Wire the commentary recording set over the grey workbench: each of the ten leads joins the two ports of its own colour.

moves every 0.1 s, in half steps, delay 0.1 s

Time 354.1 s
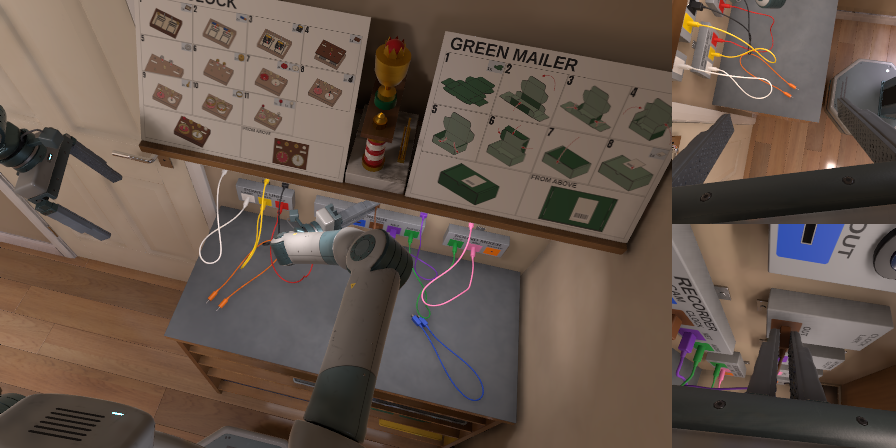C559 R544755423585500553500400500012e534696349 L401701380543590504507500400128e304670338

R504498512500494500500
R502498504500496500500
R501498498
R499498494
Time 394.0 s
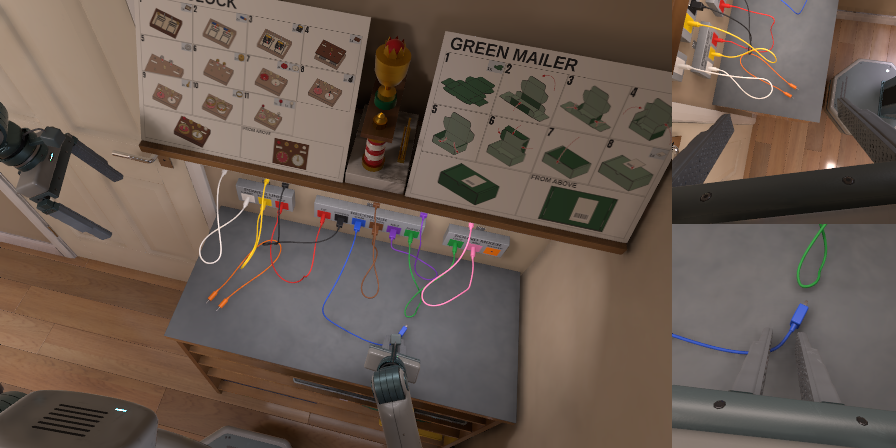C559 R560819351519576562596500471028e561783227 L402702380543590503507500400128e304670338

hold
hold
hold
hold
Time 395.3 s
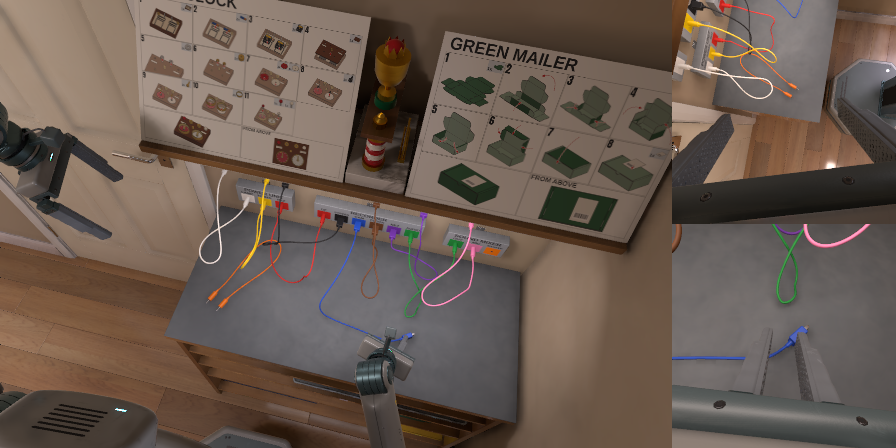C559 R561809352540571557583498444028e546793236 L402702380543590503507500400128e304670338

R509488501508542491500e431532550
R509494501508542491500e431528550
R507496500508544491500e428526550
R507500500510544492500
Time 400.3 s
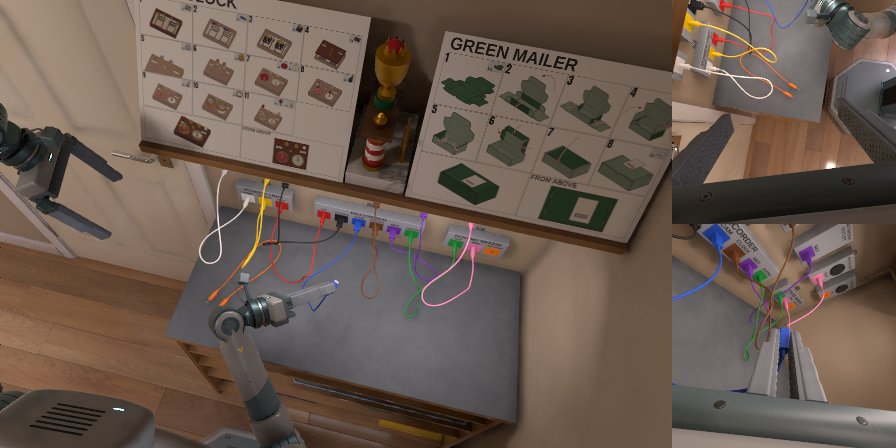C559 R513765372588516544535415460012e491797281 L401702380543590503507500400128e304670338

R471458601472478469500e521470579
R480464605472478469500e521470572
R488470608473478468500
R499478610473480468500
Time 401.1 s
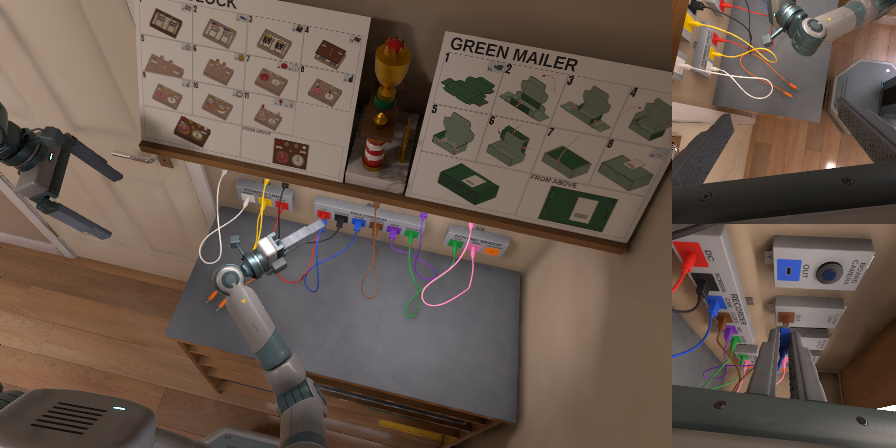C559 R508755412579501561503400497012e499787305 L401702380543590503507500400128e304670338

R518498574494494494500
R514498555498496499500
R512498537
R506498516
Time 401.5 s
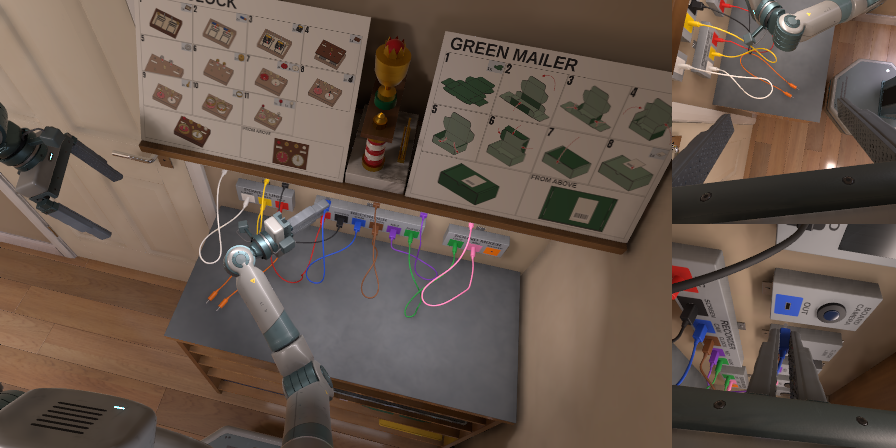C559 R511755423577500564500400500012e501782312 L401702380543590503507500400128e304670338

R504498505
hold
hold
hold
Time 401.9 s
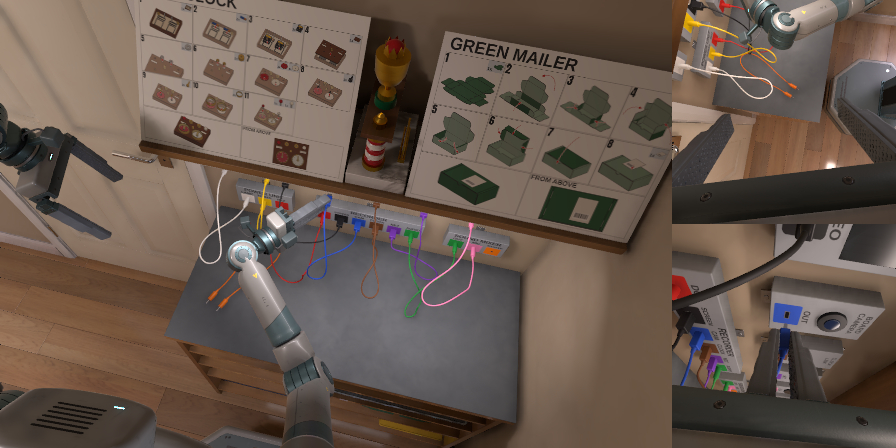C559 R511755424577500564500400500012e501782312 L401702380543590503507500400128e304670338

R504498501500498500500
R507498504500496500500
R507496507
R508496510
R507498512
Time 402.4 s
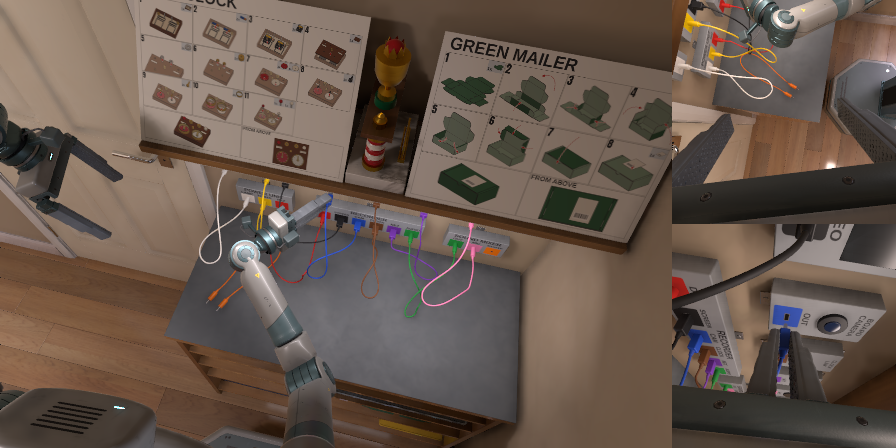C559 R512755426576500565500400500012e503781312 L401702380543590503507500400128e304670338

R504498515
R504500515
R506498516
R506498516500498500500
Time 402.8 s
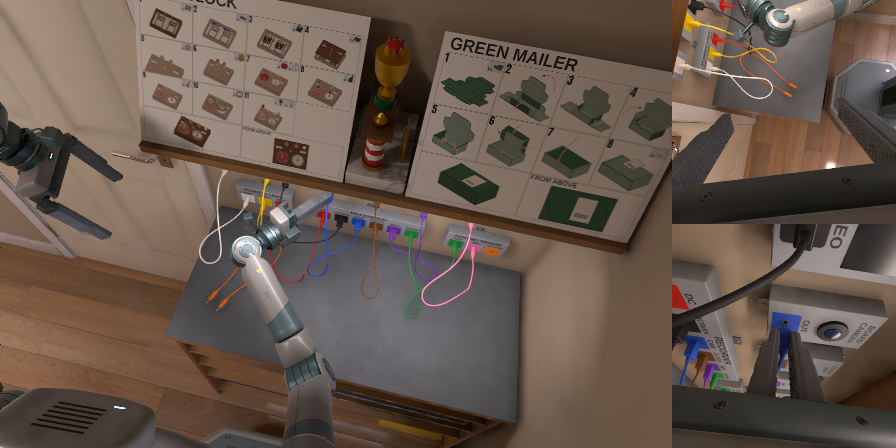C559 R513755429576500565500400500012e502780314 L401702380543590503507500400128e304670338

R508498517
R507498519500496500500
R508498524
R508498527500494500500
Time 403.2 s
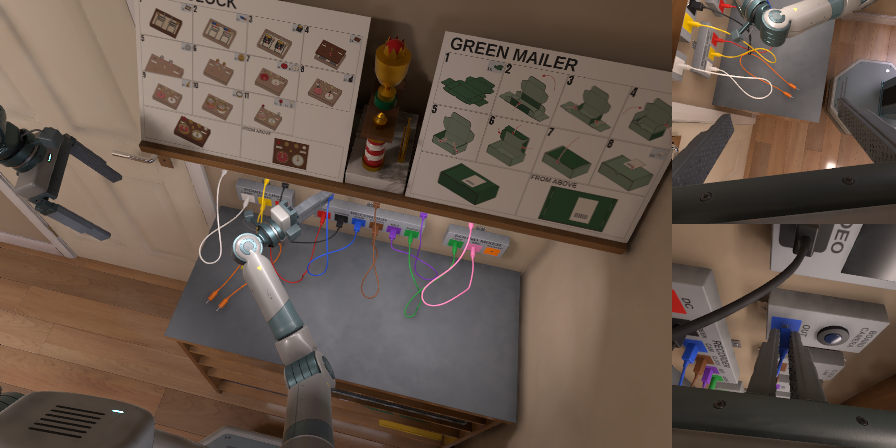C559 R513755430576500565500400500012e502779316 L401701380543590504507500400128e304670338

R510498528
R509498526
hold
hold
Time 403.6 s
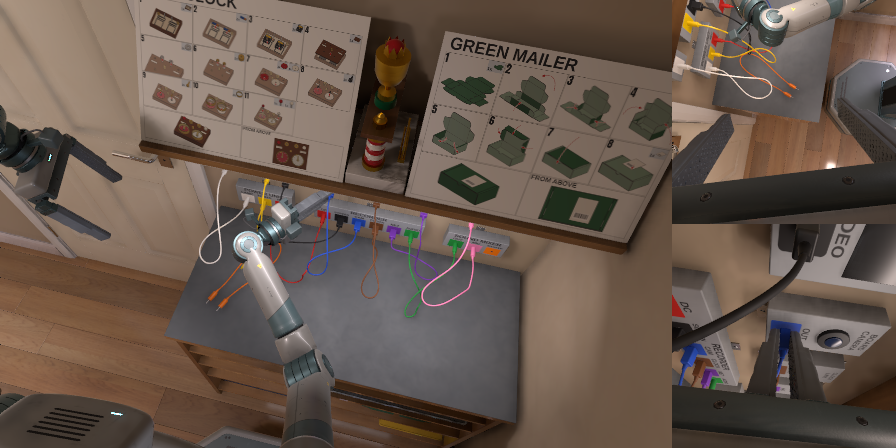C559 R513755431576500565500400500012e502778316 L401701380543590504507500400128e304670338

hold
R506498513500496500500
R504498505
R503498499500498500500
R502498494
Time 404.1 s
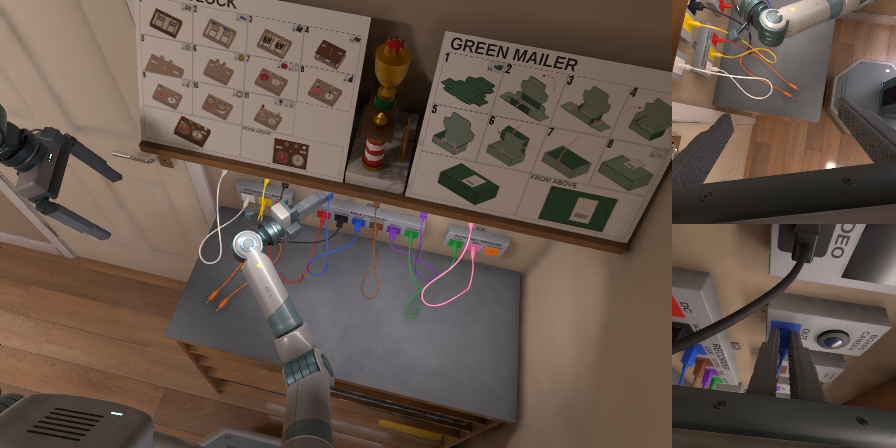C559 R513755431576500565500400500012e502778316 L401702380543590503507500400128e304670338

hold
hold
R501498496
hold
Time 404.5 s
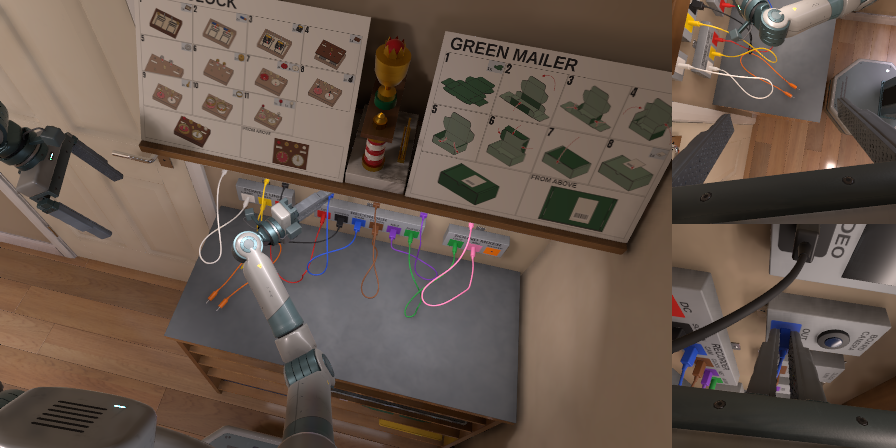C559 R513755431576500565500400500012e502779316 L401702381543590503507500400128e304670338

hold
R501498496500500500518
hold
hold
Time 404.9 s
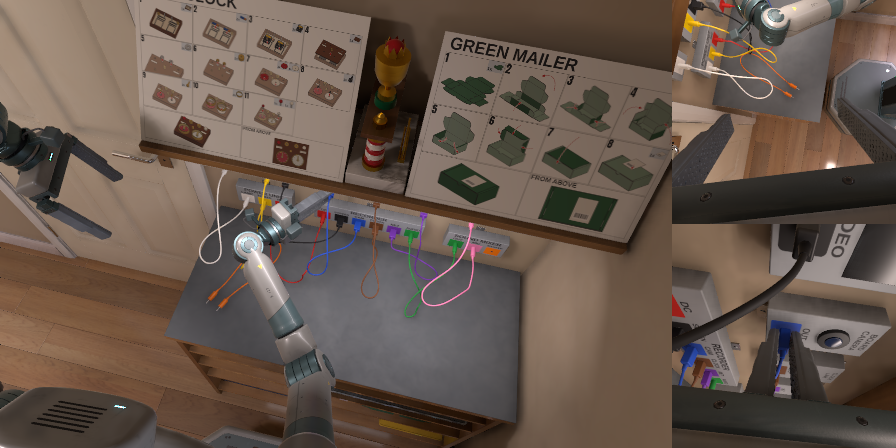C559 R513755431576500565500400500030e502779316 L401702380543590503507500400128e304670338

R501498496
R499498494 L504502498500502500500
R485498480 L511520495503514502500
R468498462 L519540493507526504500
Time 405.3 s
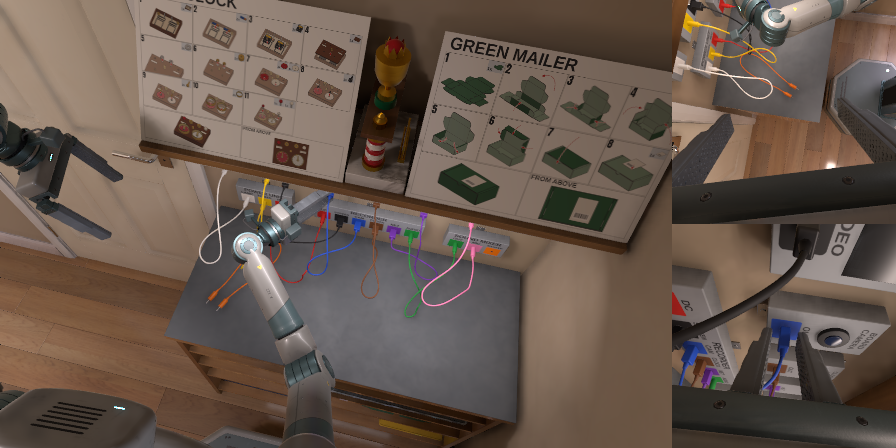C559 R512755430576500565500400500030e502779315 L402703380543590503505501400128e304670338

R454500440 L526558493510536507500
R453500423e482530462 L531566494513542506460
R462502402503502502500e488538449 L532570492513544506460e522516529
R475506387504502505500e495544436 L533572491513544506460
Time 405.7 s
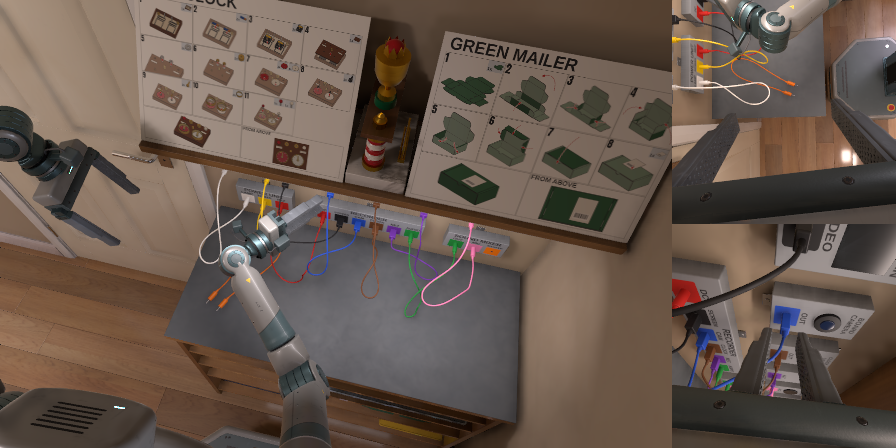C559 R504756418576500565500400500030e499785308 L406714380540592499481507402088e307674343

R490512375508506513500e492546425 L532572492512544508460
R501518369512510522500e489544420 L532572492513544506460
R514524367517514528500 L531572494513544506478
R525532370518514534500 L531572494513544506500
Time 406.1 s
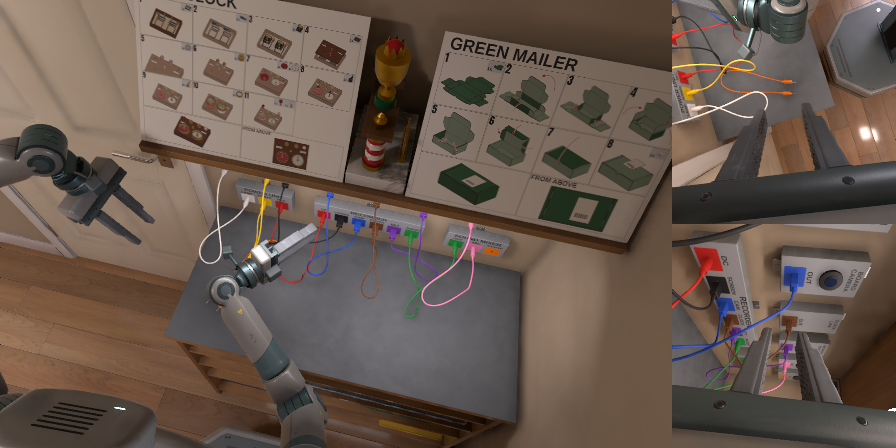C559 R503759396578505563512401494030e497793294 L412727379535593495456512411030e311676348

R537538373520516535500 L531572494512544508500
R550544379520516538500 L531572494512544508500
R561548384520518538500e514530408 L531572494513544506500
R571550391522518539500e522526409 L529572493513544506500
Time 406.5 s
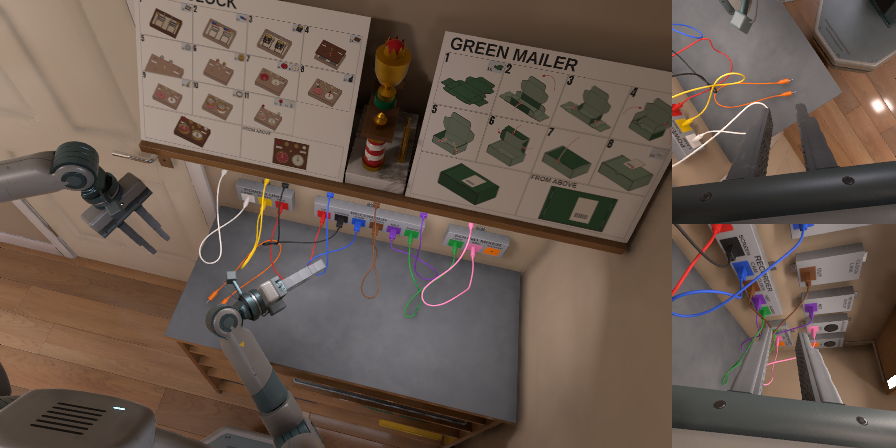C559 R511767373580518557535409479030e497799277 L417742378529595493430516430030e317681355

R580552399522518536500e531522410 L528572495514544507500
R587554406520516538500e535520408 L528572495514544507500
R593554415520516538500e542514412 L529572496513544506500
R598552422520516538500e545510415 L529572496513544506500
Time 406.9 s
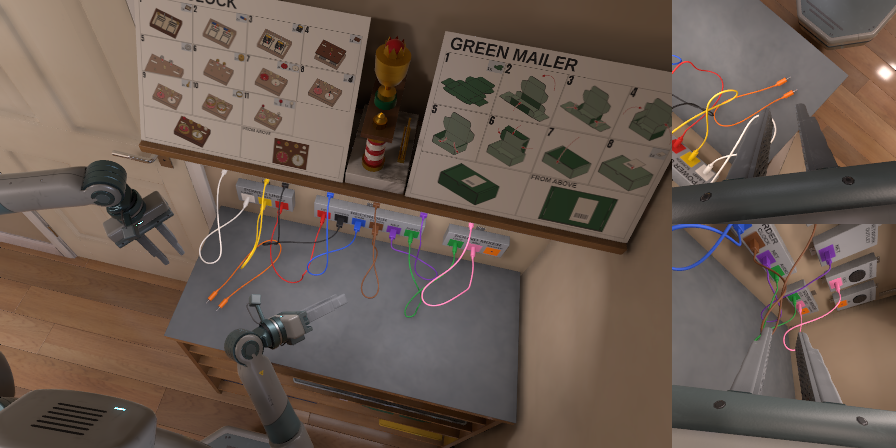C559 R524775359580528553550420466030e504803260 L421753378524597494415517450030e324686360

R601550428520516538500e549504420 L527572496513544506500
R605548433520516538500e552500422 L527572496513544506500
R609546438520516538500e556496424 L527572496513544506500
R613542443520516538500e558492428 L527574496512544508500
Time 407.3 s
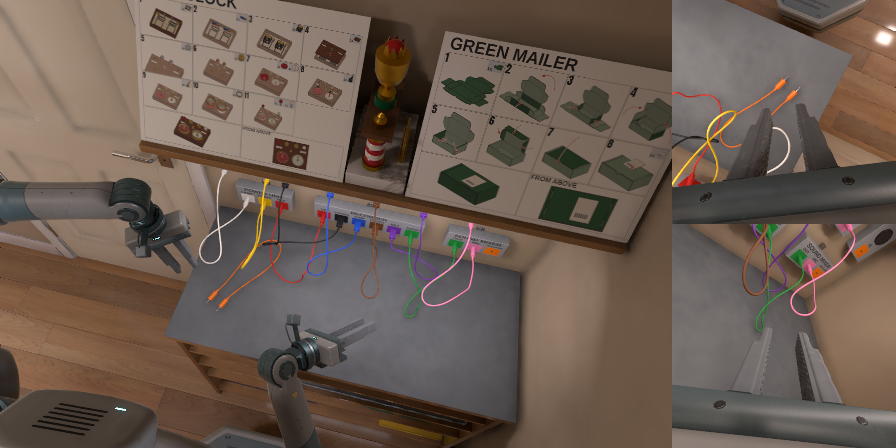C559 R542784347577540550563439452030e513803246 L426766377518598495404517476030e331691365

R617540448520516538500e560488432 L528572497514544507500
R616536453520516538500e561484437 L527572499514544507500
R618532454520516538500e562482440 L526572498513544506500
R618528457520514538500e561480445 L524574497513544506500
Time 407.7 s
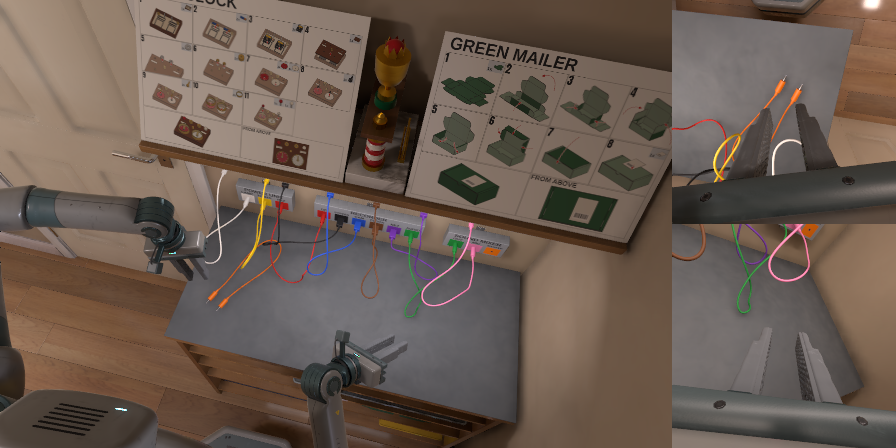C559 R563791339571551548569461440030e524800234 L431779377513599498401513503030e339697370

R620522460522514536500e562478450 L524574497513544506500
R619518462522514536500e561476456 L523574498513544506500e548530518
R614516466520514535500e558474464 L523574498513544506500
R607512470518514534500 L520574499513544506500
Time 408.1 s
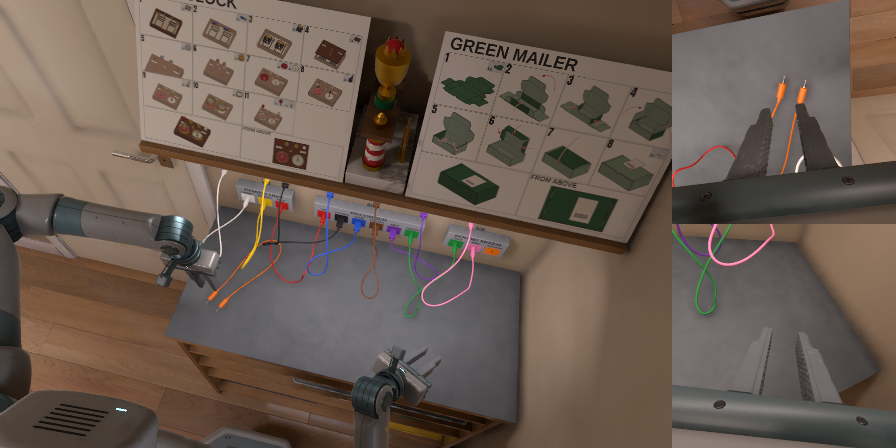C559 R584795333563560550570485430030e535796225 L435793377509600502405508531030e347702373

R585506477514510526500 L517572499513542506500
R559502484511508519500 L513566499513540506500
R531500490 L507552500509530504500
L506536499508522503500
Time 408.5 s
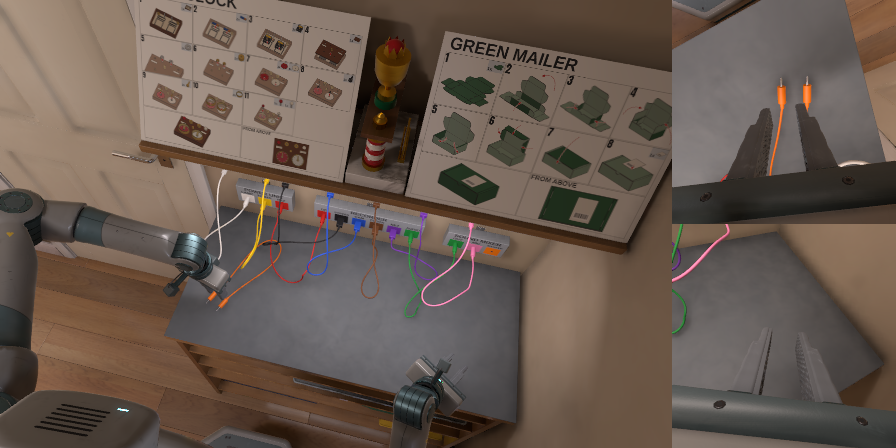C559 R596797330557564551567500426030e540794222 L438805377506600507415501553030e354708375

L501520498
R498496499 L498508499502506501500
L498500499
hold
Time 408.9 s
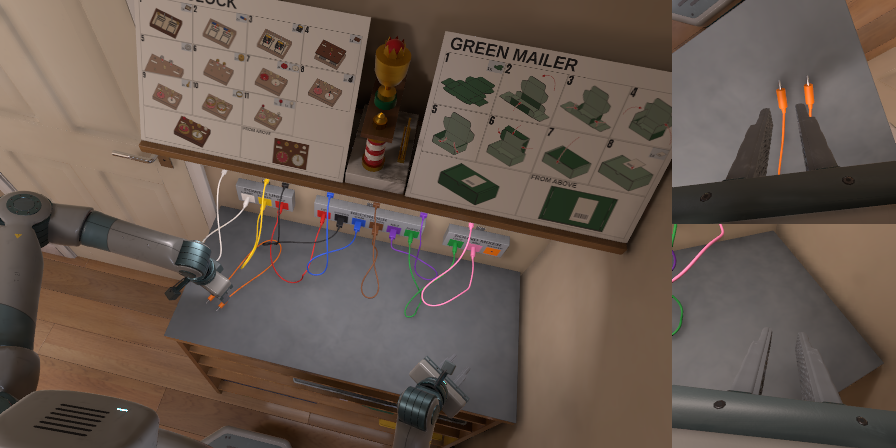C559 R597797329557564551567500426030e540794222 L438808378506599509418500558030e355710375

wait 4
R497498498
hold
hold
hold
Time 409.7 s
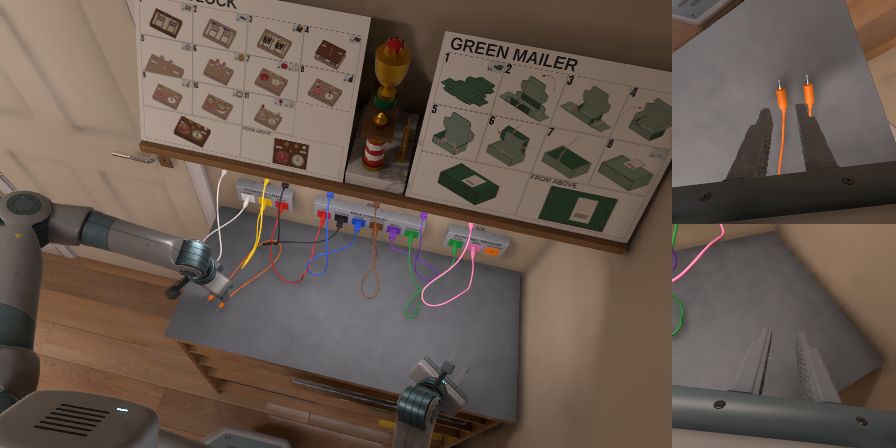C559 R596796329557564551567500426030e540794222 L438808378506599508418500557030e355710375

L501516498
L503534499
L503548499
L502550501
L500546500
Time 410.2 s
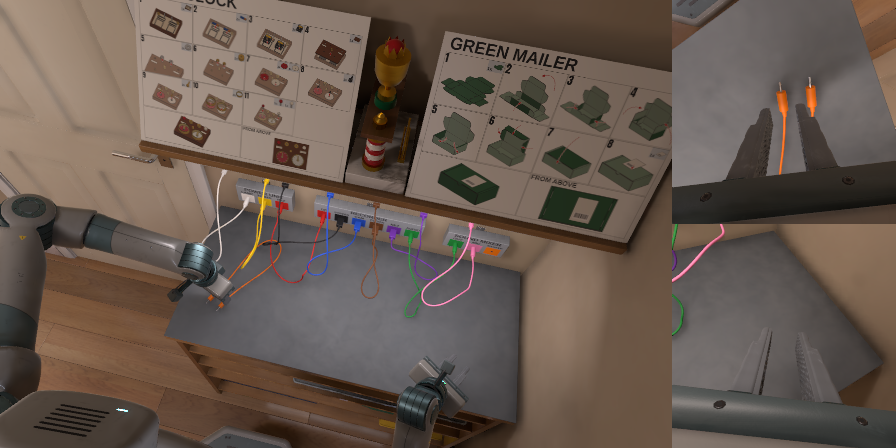C559 R596797329557564551567500426030e540794222 L439813378506599508418500557030e357714375

R498496499 L501540498
L500528500
L501520498
hold
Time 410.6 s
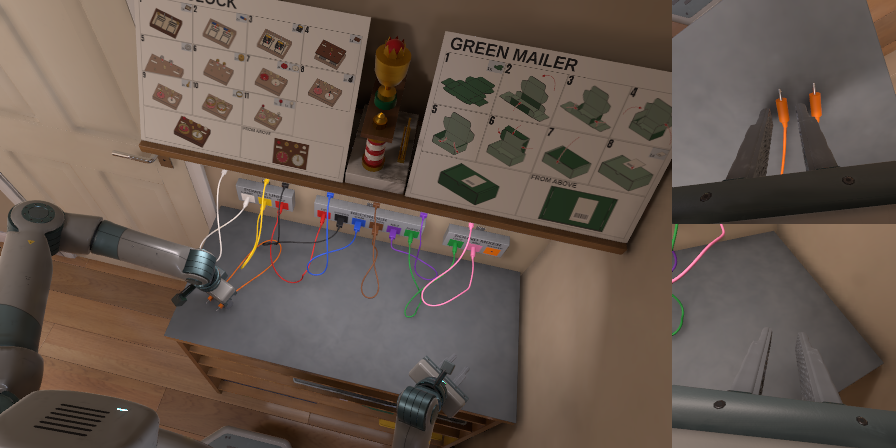C559 R596796329557564551567500426030e540794222 L439820378506599508418500557030e358718374

L499504497
L498502499501500498471
hold
hold
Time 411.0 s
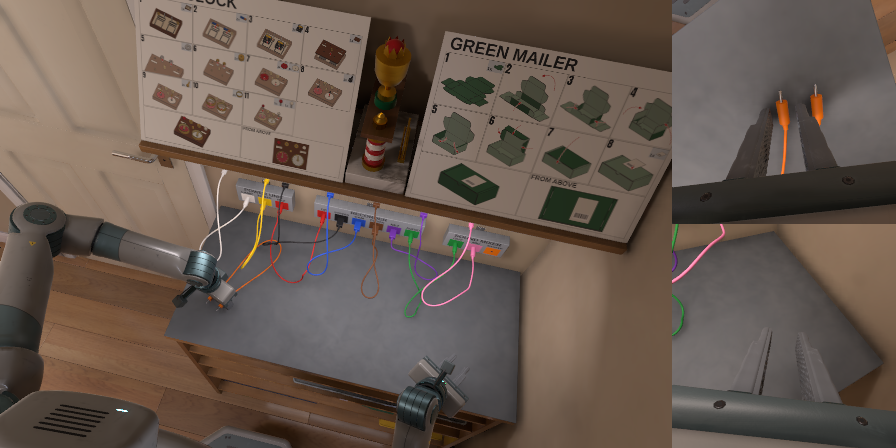C559 R596796329557564551567500426030e540794222 L439821378506599509418500557012e357718374

hold
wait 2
L497488491500498500500
L495476482500492500500
L496468473500482500500
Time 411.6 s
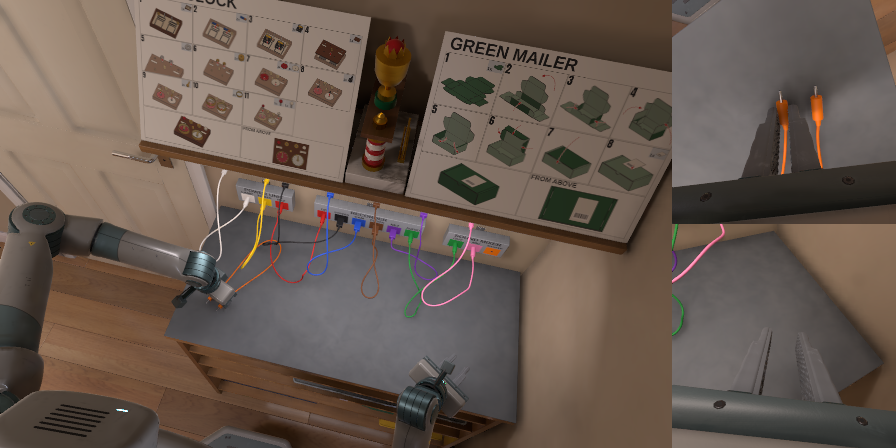C559 R596796330557564551567500426030e540794222 L438820377506599509417500556011e357718374

L498472467500472500500
L500480464500462500500
L501486462500458500500
L506488463500454500500
